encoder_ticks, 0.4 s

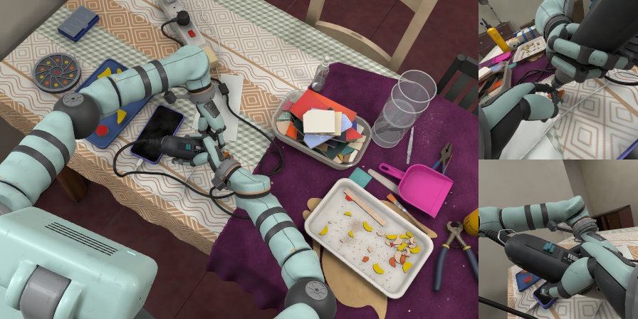R joints 81 20 -83 66 0 27 126, 503 192 85, -52 79 -33, 79 59 17, 14, tips 13 14 106, 21 47 104, 5 32 90. L joints 77 39 -61 42 146 -101 -29, 584 184 15, -39 3 -92, -16 98 10, 0, tips 28 -66 79, 24 -92 102, 5 -34 54. Torso joints 170. Base. Camera 126 -202 1155, 38 23 -90, 63 -77 7
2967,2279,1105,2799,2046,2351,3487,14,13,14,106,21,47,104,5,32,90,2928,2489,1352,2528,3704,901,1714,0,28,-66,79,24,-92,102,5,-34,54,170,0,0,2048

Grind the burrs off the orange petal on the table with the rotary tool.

2971,2278,1103,2793,2044,2362,3487,0,15,29,105,17,33,99,5,29,87,2930,2482,1338,2525,3684,906,1720,0,28,-66,80,17,-81,105,5,-34,54,170,0,0,2048
